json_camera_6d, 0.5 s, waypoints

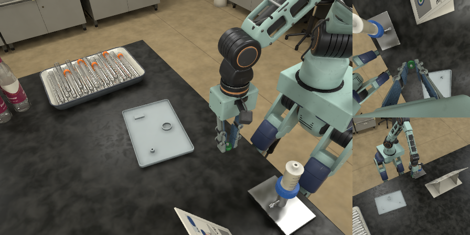R 139 66 746, 5 72 69, -91 32 -27, 24. Base. Camera 763, -5 -72 -69
{"arm": {"position": [0.139, 0.066, 0.746], "rotation": [0.415, 0.611, -0.674, -0.908, 0.318, -0.272], "gripper": 0.024}, "base": [0.000, 0.000, 0.000]}

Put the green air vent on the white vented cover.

{"arm": {"position": [0.238, 0.069, 0.668], "rotation": [0.415, 0.610, -0.675, -0.908, 0.323, -0.266], "gripper": 0.015}, "base": [0.000, 0.000, 0.000]}
